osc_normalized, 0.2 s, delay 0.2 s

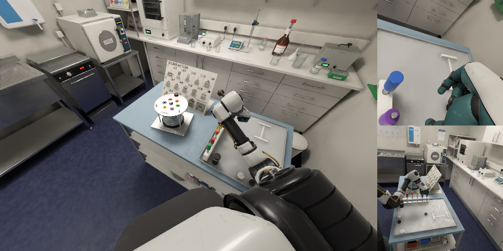R 384 -487 147, 1 1 -100, 4 -100 -1, 28, tips 15 17 125, 15 76 126, 6 43 74, -10 40 66, -21 39 59. Base. Head -25 50. Camera 61 -38 688, 58 -27 -77, -42 -91 0

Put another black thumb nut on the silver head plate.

[-0.186, -0.124, -0.135, 0.003, 0.010, -0.180, 0.42, 0.000, 0.000, 0.000, 0.000, 0.000, 0.000, 0.000, 0.000, 0.000, 0.000, 0.000, 0.000, 0.000, 0.000, 0.000, 0.000, 0.000, 0.000, 0.000, 0.000]
